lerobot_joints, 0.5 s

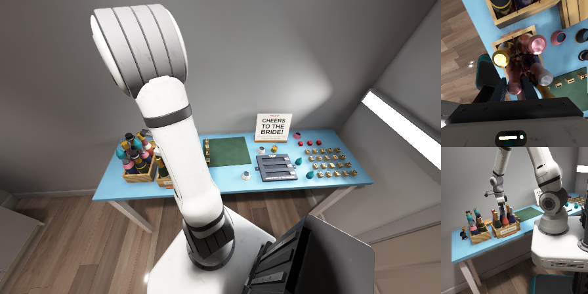R joints 26 14 132 0 34 -47, 395 -163 177, 0 0 -100, 36 -93 0, 34. Torso joints 496. Base. Head -57 49. Camera -34 85 765, 36 -55 -75, -84 -55 0
{"j1.pos": 25.8, "j2.pos": 14.1, "j3.pos": 131.9, "j4.pos": -0.2, "j5.pos": 33.9, "j6.pos": -46.9, "grip.pos": 31, "t1.pos": 496.4, "forward.pos": 0.0, "left.pos": 0.0, "turn_left.pos": 0.0, "pan.pos": -56.9, "tilt.pos": 48.6}

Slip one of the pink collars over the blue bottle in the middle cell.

{"j1.pos": 25.9, "j2.pos": 11.0, "j3.pos": 130.8, "j4.pos": -0.2, "j5.pos": 38.2, "j6.pos": -46.7, "grip.pos": 36, "t1.pos": 496.4, "forward.pos": 0.2, "left.pos": 0.0, "turn_left.pos": 0.0, "pan.pos": -56.8, "tilt.pos": 48.6}
